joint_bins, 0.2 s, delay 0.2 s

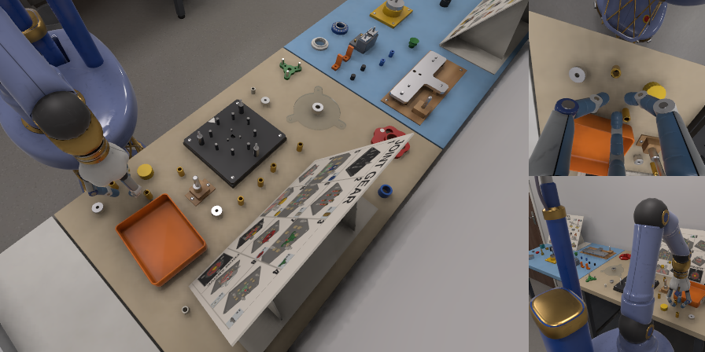R joints -11 11 1 127 0 42 -76, 394 69 895, -1 0 -100, 3 100 0, 26, tips 0 -21 146, 18 10 146, -18 10 146. Torso joints 480. Base. Camera 810 146 1517, -38 29 -88, 56 83 3

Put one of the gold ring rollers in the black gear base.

130 132 136 118 126 135 90 49 128 128 128 128 128 128 128 128 128 128 128 128 128
